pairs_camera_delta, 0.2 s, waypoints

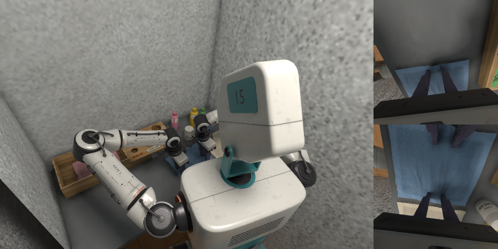R 95 165 1103, 13 66 74, -57 -56 60, 34. L -29 219 1035, 13 65 75, -58 -56 59, 34. Base. Camera 1666, 4 -75 -66

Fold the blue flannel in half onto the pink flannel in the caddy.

R: position x=+0 y=+2 z=+2 rotation rx=+0.2 ry=+0.3 rz=-0.4 grip=-12 | L: position x=+0 y=+1 z=+1 rotation rx=-0.4 ry=+0.3 rz=-0.1 grip=-12 | base forward=+0 left=+0 turn_left=+0.0
